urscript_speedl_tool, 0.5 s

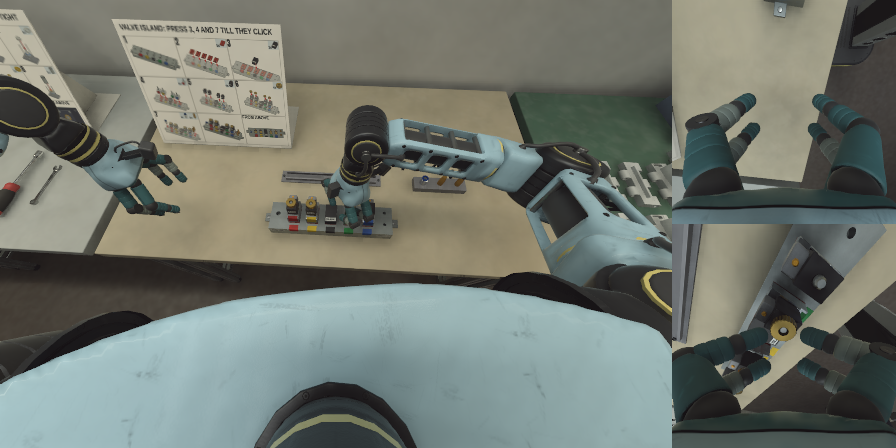R 18 482 243, -13 99 -8, 51 0 -86, 27, tips 19 -21 109, 19 22 109, -19 21 109, -19 -21 109. L -350 408 245, 22 98 2, 7 0 -100, 58, tips 19 37 131, 19 -37 131, -19 -36 131, -19 37 131. Base. Camera 574, 0 92 40, 100 0 0

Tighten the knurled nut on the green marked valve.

speedl(in_tool([0.016, 0.033, -0.001, -0.26, 0.01, -1.65]), a=5) # right
rq_move(193) # right
set_thumb([0.000, 0.000, 0.000]) # right
set_index([0.000, 0.000, 0.000]) # right
set_middle([0.000, 0.000, 0.000]) # right
set_ring([0.000, 0.000, 0.000]) # right
speedl(in_tool([0.000, 0.000, 0.000, 0.00, 0.00, 0.00]), a=5) # left
rq_move(122) # left
set_thumb([0.000, 0.000, 0.000]) # left
set_index([0.000, 0.000, 0.000]) # left
set_middle([0.000, 0.000, 0.000]) # left
set_ring([0.000, 0.000, 0.000]) # left
set_base([0.000, 0.000, 0.000])
